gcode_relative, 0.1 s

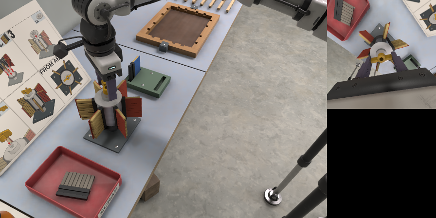R 740 370 174, 0 -1 -100, 90 -44 0, 55. Camera 373 729 654, 32 -59 -74, -85 -52 4

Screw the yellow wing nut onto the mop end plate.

G91 G1 X0.1 Y-0.1 Z0.0 A0.1 B0.0 C-0.3 S68.0
